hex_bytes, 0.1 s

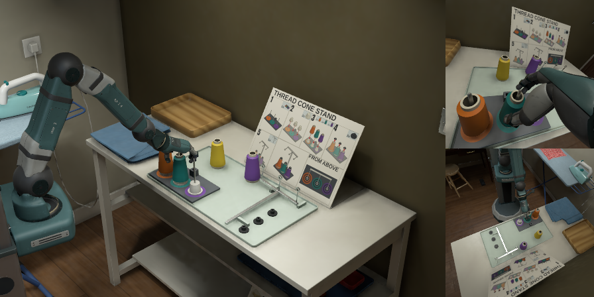R -167 1163 1919, -5 90 43, 99 -1 13, 62, tips 15 8 124, 24 85 126, 6 86 125. Base. Camera 1274, -1 50 86, 100 1 0

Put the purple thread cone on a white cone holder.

85F81C7388008008005A0800800800800800800800800800800800800
